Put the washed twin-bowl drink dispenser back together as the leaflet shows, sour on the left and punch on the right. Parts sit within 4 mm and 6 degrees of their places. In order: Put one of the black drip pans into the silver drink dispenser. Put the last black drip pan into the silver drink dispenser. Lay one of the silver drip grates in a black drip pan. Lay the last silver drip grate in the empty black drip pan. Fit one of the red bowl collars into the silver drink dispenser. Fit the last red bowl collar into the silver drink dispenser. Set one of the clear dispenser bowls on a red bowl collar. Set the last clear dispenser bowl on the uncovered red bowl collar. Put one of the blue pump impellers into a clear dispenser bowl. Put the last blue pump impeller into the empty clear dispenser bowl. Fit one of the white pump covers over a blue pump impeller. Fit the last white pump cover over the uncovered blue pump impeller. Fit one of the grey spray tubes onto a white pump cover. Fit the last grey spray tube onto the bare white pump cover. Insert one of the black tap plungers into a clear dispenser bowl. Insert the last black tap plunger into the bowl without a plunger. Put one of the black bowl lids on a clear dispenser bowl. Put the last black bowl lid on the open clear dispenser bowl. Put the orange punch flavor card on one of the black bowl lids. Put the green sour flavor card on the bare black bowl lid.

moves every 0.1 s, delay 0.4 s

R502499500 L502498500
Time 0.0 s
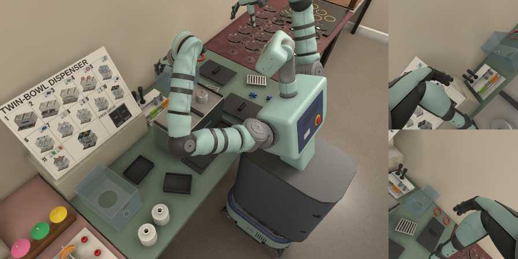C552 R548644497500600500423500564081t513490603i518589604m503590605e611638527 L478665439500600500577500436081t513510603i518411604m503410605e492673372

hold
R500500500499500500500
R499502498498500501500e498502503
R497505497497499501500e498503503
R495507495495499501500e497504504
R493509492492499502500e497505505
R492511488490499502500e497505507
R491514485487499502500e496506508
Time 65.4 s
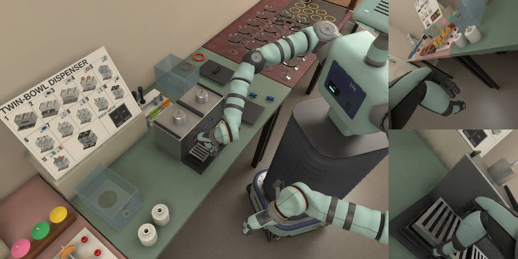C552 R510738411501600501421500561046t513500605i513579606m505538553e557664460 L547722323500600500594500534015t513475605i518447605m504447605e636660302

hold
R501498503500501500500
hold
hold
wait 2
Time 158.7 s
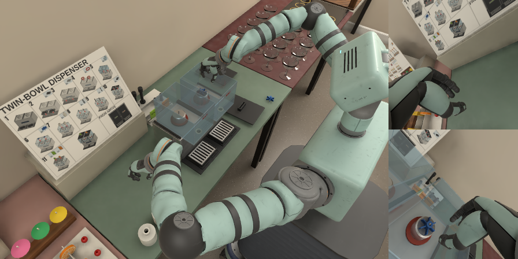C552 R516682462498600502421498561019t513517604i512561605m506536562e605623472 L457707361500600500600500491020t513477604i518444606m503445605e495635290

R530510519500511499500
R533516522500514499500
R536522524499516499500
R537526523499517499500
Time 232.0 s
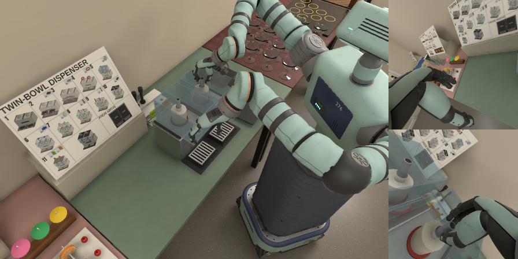C552 R508685460494600500408495539023t512521605i520557605m505557606e561628519 L509662371499600500595501532065t513500605i520422606m506422605e578624319

R472486520500499499500
R467490529500498499500
R465494534500498500500
R464498536500498499500
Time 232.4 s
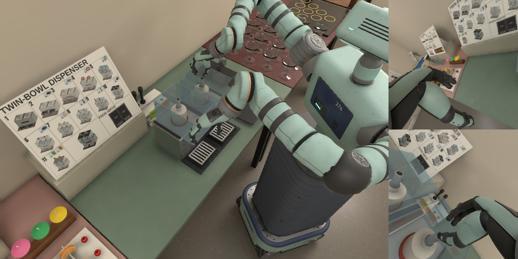C552 R505677461495600500408495539023t512521605i520557605m505557606e563626519 L509662371499600500595501532065t513500605i520422606m506422605e578624318

R466503535501498499500
R469508533501498500500
R475514529500498500500
R482519525
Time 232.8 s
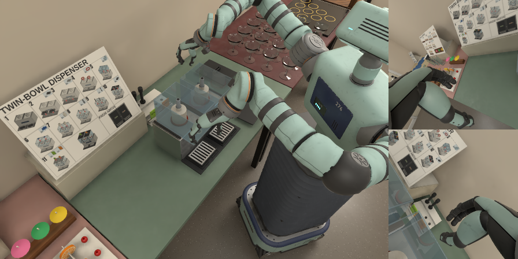C552 R491673473497600500407497537023t512521605i520557605m505557606e564628521 L509662371499600500595501532065t513500605i520422606m506422605e578624318

R489525520501499500500
R495528515e496505499
R500525509
R502517504500500500500
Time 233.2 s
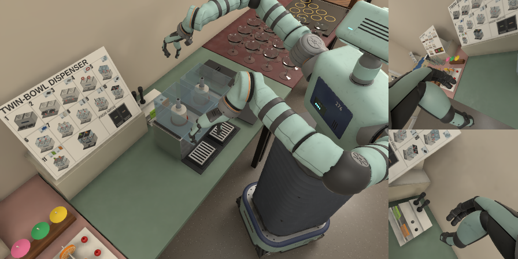C552 R476677488499600500406500534023t512522605i520557605m505557606e562631521 L509662371499600500595501532065t513500605i520422606m506422605e578624318

R502508501
hold
hold
R502498499
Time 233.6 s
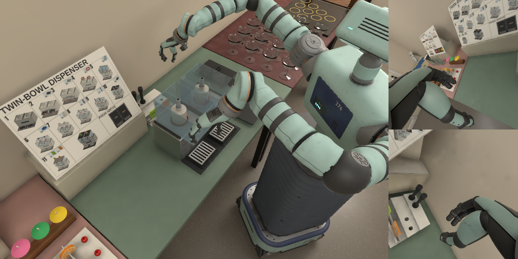C552 R473689495500600501406500533023t512521605i520557605m505557606e561634522 L509662371499600500595501532065t513500605i520422606m506422605e578624318

B501499506
B502498521
B504497538
B506496550
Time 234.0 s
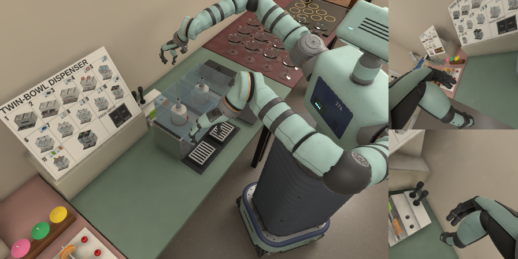C552 R473692496500600500406500533023t512521605i520557605m505557606e561635522 L509662371499600500595501532065t513500605i520422606m506422605e578624318

B506495553
B505496546
B503497531
B501499513
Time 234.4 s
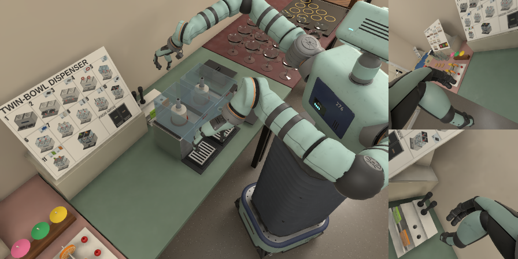C552 R466692483500600500403500525023t512521605i520557605m505557606e554635517 L512662361499600500592501539065t513500605i520422606m506422605e583624315

hold
hold
hold
hold
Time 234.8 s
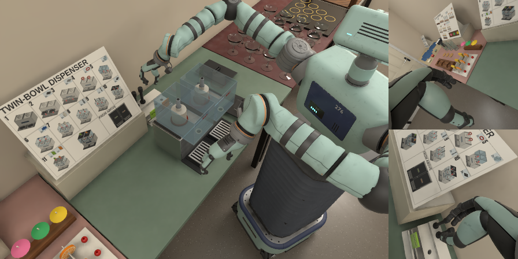C552 R456692462500600501401500513023t512521605i520557605m505557606e538635506 L516662347499600500587500550065t513500605i520422606m506422605e594624310

R494504502500499500500t500498500i500503500m500502500
R488509507500497500500t500496500i500504500m500504500
R482515511500494500500
R477520514500492501500
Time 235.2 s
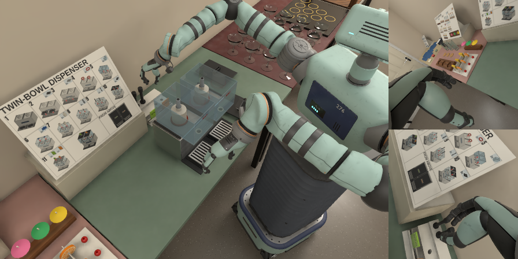C552 R456692462500600500401500513023t512521605i520557605m505557606e537635506 L517662347499600500587501550065t513500605i520422606m506422605e595624310

R472524515500490501500
R470525516500489501500
R472523515500491501500
R475520513500494501500
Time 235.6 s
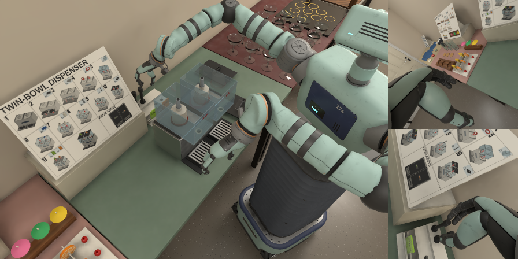C552 R449698466501600500400501507030t512518605i520560605m506561606e535637504 L517662347499600500587501550065t513500605i520422606m506422605e595624310

R482515510500497501500
R489510507500499501500
R496503503
R501499501
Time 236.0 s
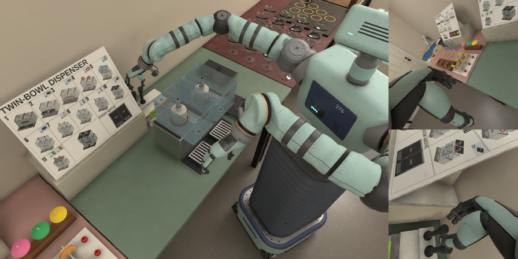C552 R436709473501600500400501493031t512518605i520561605m506561606e529645498 L516662347499600500587501550065t513500605i520422606m506422605e595624310

R502498500
hold
R502499499
R502503499
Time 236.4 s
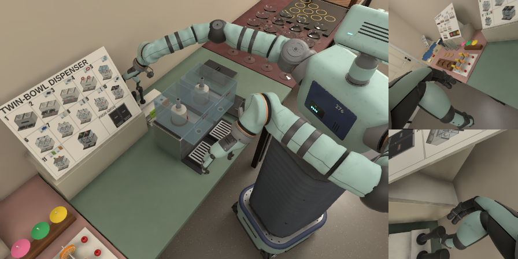C552 R431713476500600500400500491031t512518605i520561605m506561606e525652493 L516662347499600500587501550065t513500605i520422606m506422605e595624310

R503508499
R503511500
R502513499
R502512499
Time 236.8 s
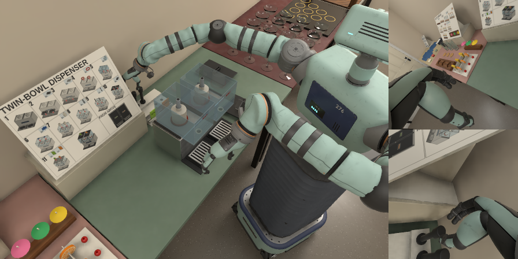C552 R431714476500600500400500491031t512518605i520561605m506561606e525652493 L517662347499600500587501550065t513500605i520422606m506422605e595624310

R502508499
hold
R502499500
hold
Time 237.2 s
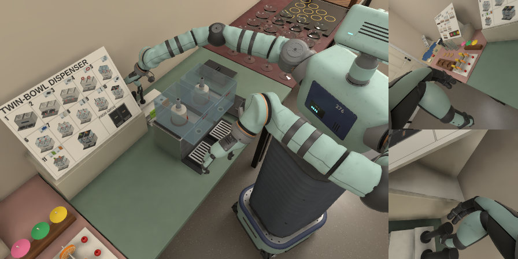C552 R432720476500600500400500491031t512518605i520561605m506561606e525655492 L517662347499600500587501550065t513500605i520422606m506422605e595624310

hold
R503497499t501504500i500497500m500496500
Rt501510500i500491500m500491500
Rt500504500i500497500m500497500
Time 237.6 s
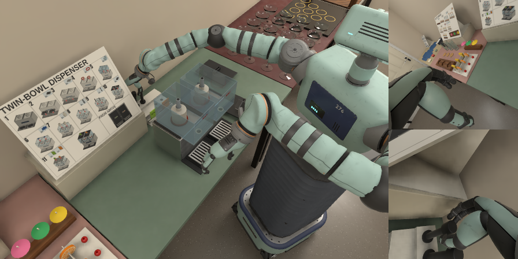C552 R431722476500600500400500491031t512518605i520561605m506561606e525657492 L517662347499600500587501550065t513500605i520422606m506422605e595624310

Rt500507498i499497499m500497498
Rt499500500i500495500m500498500
Rt500499500i500495500m500499500
Rt500501500i500501500
Rt501508498i499501499m500498498
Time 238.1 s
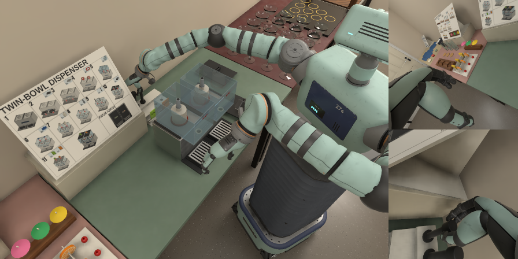C552 R432722476500600500400500491019t513524605i520555606m506555606e525656492 L517662347499600500587501550065t513500605i520422606m506422605e595624310

Rt501509498i499500499
Rt501505498m500498499
Rt501505498i500497499m500497499
R502496499t501506498i500496499m500496499
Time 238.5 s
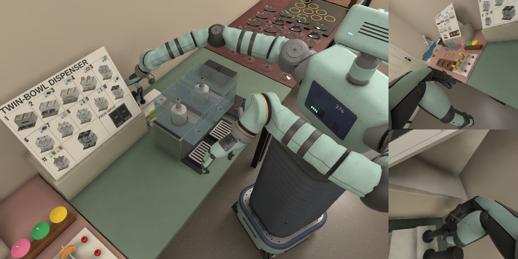C552 R432722476500600500400500491018t512523605i520553606m506555606e525656492 L517662347499600500587501550065t513500605i520422606m506422605e595624310

R502490499
R502483500t500507498m499496499
R503479500t500508498
R503477499i499496499m500496499
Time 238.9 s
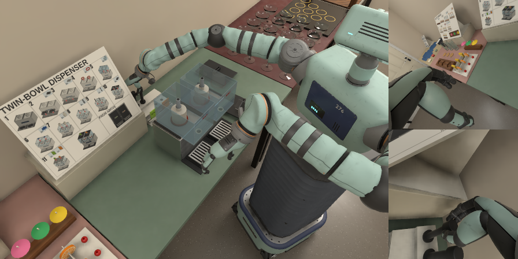C552 R432722476500600500400500491017t513526604i520555605m506555605e525656492 L517662347499600500587501550065t513500605i520422606m506422605e595624310

R505473497500499500500e502484501
R509468494500498500500t500508498m500495498e505480505
R515461489500497500500t500509498
R520456484500495500500i499495499
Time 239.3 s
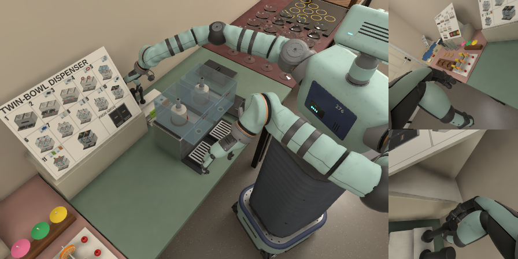C552 R432716476500600500400500491016t513526603i520554605m505555605e525654493 L516662347499600500587501550065t513500605i520422606m506422605e595624310

R524454481500493500500t500511497m500494498
R526455478500492500500
R526456477500491499500t501512496i499494498
R526455477500490499500
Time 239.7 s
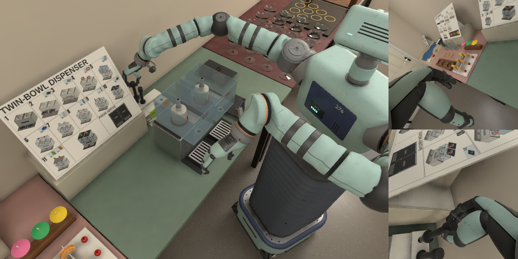C552 R435703473500600500401500488016t513526604i520554605m505555605e528645497 L516662347499600500587501550065t513500605i520422606m506422605e595624310

R525455478500490499500
R525454478500490499500
R526455477499489500500
R527456476499489500500
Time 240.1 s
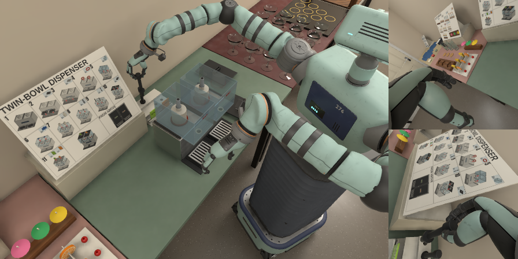C552 R445684464499600500403499477015t513526604i520554605m505555605e535636503 L517662347499600500587501550065t513500605i520422606m506422605e595624310

R529458475500489499500
R530462473500489499500e501486494
R532470471500490499500e501488495
R534477470500490500500
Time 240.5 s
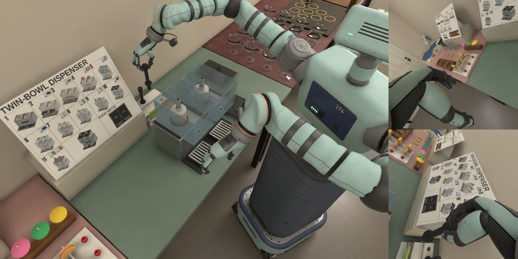C552 R456665455499600500408499462015t513527604i520553605m505555605e538631505 L516662347499600500587501550065t513500605i520422606m506422605e595624310

R536487469500490500500
R538497467500490499500
R540504466500490499500
R540508467499490499500
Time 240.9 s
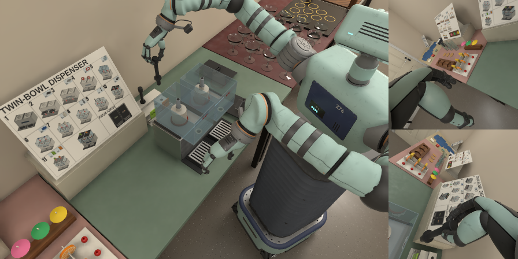C552 R468649443500600500415500448015t513527604i520553605m505555605e540626504 L517662347499600500587501550065t513500605i520422606m506422605e595624310

R538513470499491499500
R534517475500492499500
R527523481500493499500
R521530487499494500500
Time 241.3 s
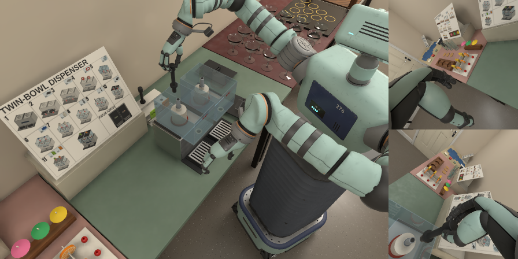C552 R484648429499600501423500436015t513527604i520553605m505555605e540625504 L517662347499600500587501550065t513500605i520422606m506422605e595624310

R518537491499494500500
R516541493500494499500
R512537495500496499500e497506500
R508530497500497500500
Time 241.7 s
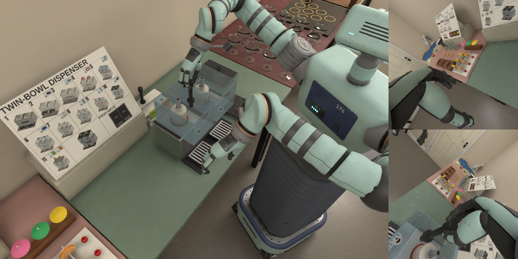C552 R499656419500600501432500427015t513527604i520553605m505555605e540626504 L517662347499600500587501550065t513500605i520422606m506422605e595624310

R505524498
R503519499
R502510500
hold
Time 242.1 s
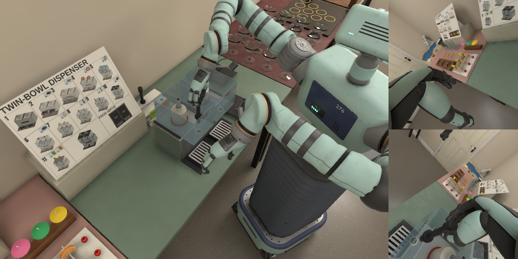C552 R505673415500600500438500422015t513527604i520553605m505555605e539629505 L516662347499600500587501550065t513500605i520422606m506422605e595624310

hold
hold
R501498500499500501500
R501499500498500501500
